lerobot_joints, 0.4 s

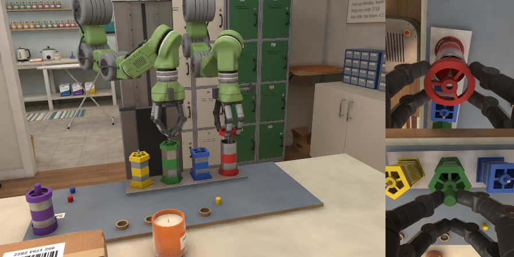R joints -27 -9 78 43 120 147 57, 474 0 1046, 0 0 -100, -1 100 0, 9, tips 18 -12 146, 18 13 146, -18 6 145, -18 -6 145. L joints -2 -29 85 56 121 146 -52, 457 186 1026, 0 0 -100, 100 8 0, 40, tips 19 28 146, 18 -28 146, -18 -29 146, -18 28 146. Torso joints 824. Base. Camera 1380 -141 1335, -93 21 -30, 23 97 -3
{"right_j1.pos": -26.8, "right_j2.pos": -9.1, "right_j3.pos": 77.9, "right_j4.pos": 43.5, "right_j5.pos": 120.4, "right_j6.pos": 146.9, "right_j7.pos": 56.8, "right_grip.pos": 7, "right_thumb_x.pos": 18.2, "right_thumb_y.pos": -11.7, "right_thumb_z.pos": 146.3, "right_index_x.pos": 18.4, "right_index_y.pos": 13.1, "right_index_z.pos": 146.1, "right_middle_x.pos": -18.4, "right_middle_y.pos": 5.6, "right_middle_z.pos": 145.3, "right_ring_x.pos": -18.4, "right_ring_y.pos": -5.6, "right_ring_z.pos": 145.2, "left_j1.pos": -2.0, "left_j2.pos": -28.7, "left_j3.pos": 84.6, "left_j4.pos": 56.1, "left_j5.pos": 121.1, "left_j6.pos": 146.1, "left_j7.pos": -52.3, "left_grip.pos": 32, "left_thumb_x.pos": 18.7, "left_thumb_y.pos": 27.9, "left_thumb_z.pos": 146.2, "left_index_x.pos": 18.4, "left_index_y.pos": -28.5, "left_index_z.pos": 145.9, "left_middle_x.pos": -18.4, "left_middle_y.pos": -29.1, "left_middle_z.pos": 146.0, "left_ring_x.pos": -18.4, "left_ring_y.pos": 28.4, "left_ring_z.pos": 145.9, "t1.pos": 823.6, "forward.pos": 0.0, "left.pos": 0.0, "turn_left.pos": 0.0}

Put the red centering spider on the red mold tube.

{"right_j1.pos": -26.7, "right_j2.pos": -9.2, "right_j3.pos": 73.9, "right_j4.pos": 46.2, "right_j5.pos": 122.8, "right_j6.pos": 143.9, "right_j7.pos": 59.1, "right_grip.pos": 0, "right_thumb_x.pos": 18.2, "right_thumb_y.pos": -2.2, "right_thumb_z.pos": 142.5, "right_index_x.pos": 18.4, "right_index_y.pos": -1.1, "right_index_z.pos": 140.5, "right_middle_x.pos": -18.4, "right_middle_y.pos": -6.1, "right_middle_z.pos": 139.4, "right_ring_x.pos": -18.4, "right_ring_y.pos": 6.1, "right_ring_z.pos": 139.3, "left_j1.pos": -2.1, "left_j2.pos": -27.8, "left_j3.pos": 81.1, "left_j4.pos": 57.5, "left_j5.pos": 123.2, "left_j6.pos": 143.5, "left_j7.pos": -50.5, "left_grip.pos": 20, "left_thumb_x.pos": 18.3, "left_thumb_y.pos": 17.4, "left_thumb_z.pos": 143.5, "left_index_x.pos": 18.4, "left_index_y.pos": -14.3, "left_index_z.pos": 142.4, "left_middle_x.pos": -18.4, "left_middle_y.pos": -14.2, "left_middle_z.pos": 142.4, "left_ring_x.pos": -18.4, "left_ring_y.pos": 14.6, "left_ring_z.pos": 142.2, "t1.pos": 823.7, "forward.pos": 0.0, "left.pos": 0.0, "turn_left.pos": 0.0}
